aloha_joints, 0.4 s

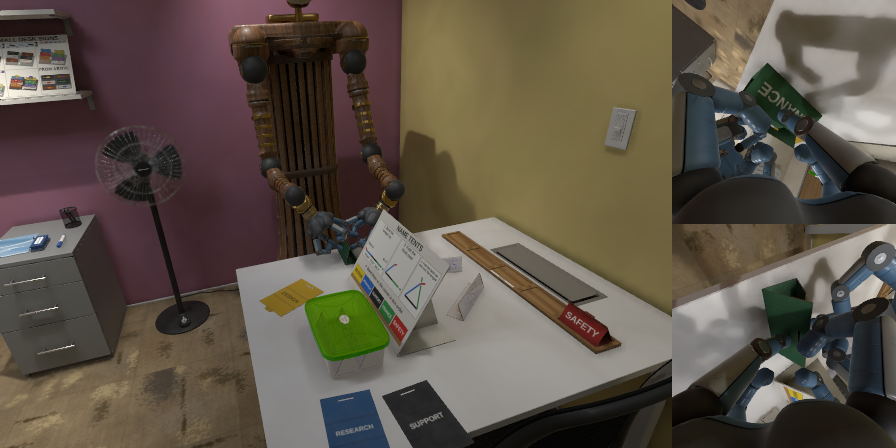R joints -9 6 5 89 32 -78 -31, 658 -51 49, 25 54 -80, 78 38 50, 14, tips 0 1 178, 34 0 132, 0 35 132, -34 0 132. L joints 11 17 -22 74 47 -82 -87, 664 6 48, 1 -66 -75, 7 75 -66, 15, tips 0 0 179, 34 0 132, 0 -34 132, -34 0 132. Torso joints 453. Base. Camera 2014 -464 814, -87 26 -42, 31 95 -5
[0.195, 0.301, -0.386, 1.291, 0.820, -1.440, -1.514, 0.08, 0.000, 0.000, 0.179, 0.034, 0.000, 0.132, 0.000, -0.034, 0.132, -0.034, 0.000, 0.132, -0.159, 0.110, 0.096, 1.555, 0.557, -1.357, -0.536, 0.07, 0.000, 0.001, 0.178, 0.034, 0.000, 0.132, 0.000, 0.035, 0.132, -0.034, 0.000, 0.132, 0.453, 0.000, 0.000, 0.000]

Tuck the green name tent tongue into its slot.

[0.195, 0.301, -0.386, 1.290, 0.820, -1.439, -1.514, 0.08, 0.000, 0.000, 0.179, 0.034, 0.000, 0.132, 0.000, -0.034, 0.132, -0.034, 0.000, 0.133, -0.160, 0.109, 0.094, 1.553, 0.557, -1.353, -0.534, 0.07, 0.000, 0.001, 0.178, 0.034, 0.000, 0.132, 0.000, 0.035, 0.132, -0.034, 0.000, 0.132, 0.453, 0.000, 0.000, 0.000]
